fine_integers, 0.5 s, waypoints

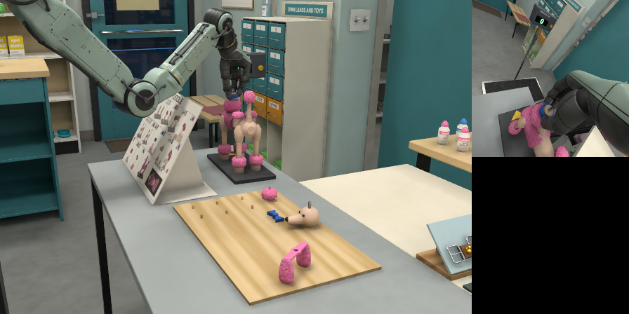R 675 310 1027, 0 -1 -100, 71 70 0, 30, tips 19 29 149, 30 79 150, 8 78 150, -13 52 67. Camera 206 -1209 1327, 29 90 -32, 95 -30 0
67530,31003,102742,12133,28940,-86,3009,1855,2924,14862,3043,7897,15041,791,7788,15005,-1329,5153,6721

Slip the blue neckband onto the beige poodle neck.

67510,30978,101863,12122,28905,52,3149,1892,2803,14867,3052,7993,15040,791,7877,14993,-1327,5156,6713
